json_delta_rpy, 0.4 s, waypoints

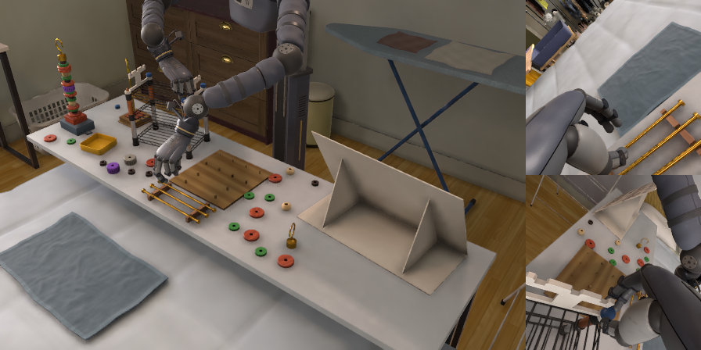R 490 201 236, 0 0 -100, -30 95 0, 14, tips 16 33 124, 23 62 125, 6 62 126, -10 40 62, -21 39 56. L 660 420 115, 0 0 -100, -99 -17 0, 27, tips 15 -26 124, 24 -68 126, 7 -68 126, -10 -40 66, -21 -39 60. Base. Camera 1143 1618 982, -47 -68 -57, -83 56 0

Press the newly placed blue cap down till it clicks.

{"right": {"position": {"x": 0.1, "y": 0.2, "z": 3.2}, "grip": 0.00, "thumb": {"thumb_x": 0.1, "thumb_y": 9.0, "thumb_z": -2.2}, "index": {"index_x": 0.0, "index_y": -2.0, "index_z": -1.0}, "middle": {"middle_x": 0.0, "middle_y": -5.6, "middle_z": -2.0}, "ring": {"ring_x": 0.1, "ring_y": 1.7, "ring_z": -4.4}, "little": {"little_x": -0.4, "little_y": 2.1, "little_z": -4.0}}, "left": {"position": {"x": -0.2, "y": 0.0, "z": 0.1}, "grip": 0.28, "thumb": {"thumb_x": 0.1, "thumb_y": 0.2, "thumb_z": 0.0}, "index": {"index_x": 0.0, "index_y": 0.1, "index_z": 0.0}, "middle": {"middle_x": 0.0, "middle_y": -0.1, "middle_z": 0.1}, "ring": {"ring_x": 0.0, "ring_y": 0.0, "ring_z": 0.1}, "little": {"little_x": 0.6, "little_y": 0.0, "little_z": -0.8}}}
